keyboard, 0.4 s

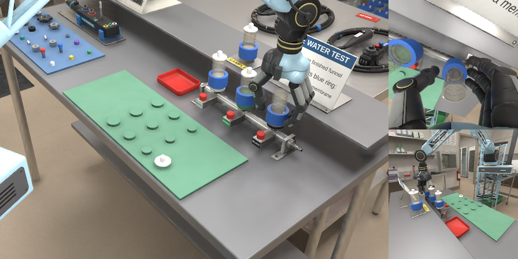R 241 665 973, -1 100 0, 87 1 -49, 64, tips 0 -45 176, 30 42 178, 0 43 178, -30 42 178. Camera 1626, 2 60 80, 100 -4 0

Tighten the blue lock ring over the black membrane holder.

> s2 q42 x1
